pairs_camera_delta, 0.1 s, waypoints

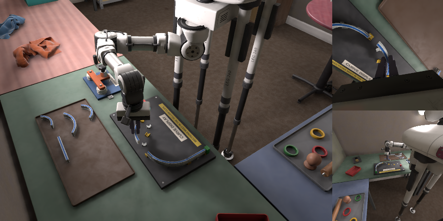R -113 72 960, -2 72 69, -100 2 -5, 8. Base. Camera 809, 1 -72 -70

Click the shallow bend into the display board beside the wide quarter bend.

position x=+15 y=+7 z=+0 grip=-7 | base forward=+0 left=+0 turn_left=+0.0
